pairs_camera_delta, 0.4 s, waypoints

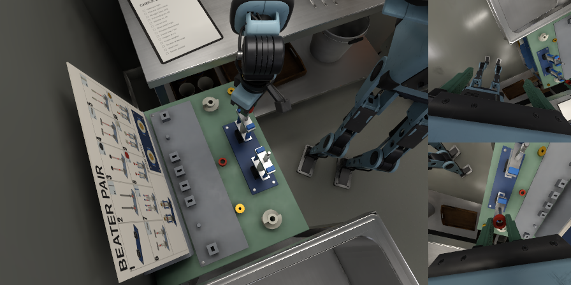R 90 -92 694, 1 33 94, -62 74 -26, 26. L 488 27 380, 2 34 94, -94 -32 13, 110. Base. Camera 1629, -1 -34 -94

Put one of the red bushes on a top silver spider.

R: position x=+0 y=+12 z=+35 rotation rx=-0.1 ry=+0.7 rz=+0.4 grip=-25 | L: position x=+0 y=+0 z=+0 rotation rx=+0.0 ry=-0.2 rz=+0.0 | base forward=+1 left=+0 turn_left=+0.0
